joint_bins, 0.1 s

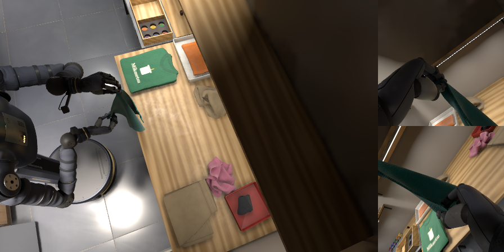R joints 11 14 -46 132 -24 -66 133, 483 16 1084, 60 79 -12, 75 -61 -25, 0, tips 13 44 121, 16 58 124, 4 58 124, -13 53 122, -28 56 110. L joints 60 13 -43 125 1 -92 43, 560 17 1278, 71 -14 -69, -68 13 -73, 0, tips 16 -47 121, 22 -57 126, 4 -55 125, -12 -51 122, -28 -52 109. Torso joints 757. Base. Camera 648 -468 2136, 17 28 -95, 94 -32 7

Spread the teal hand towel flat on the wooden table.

131 135 128 131 132 128 122 0 128 128 128 128 128 128 128 128 128 128 128 128 128 128 128 127 130 129 131 129 127 128 0 128 128 128 128 128 128 128 128 128 128 128 128 128 128 128 128 128 128 128
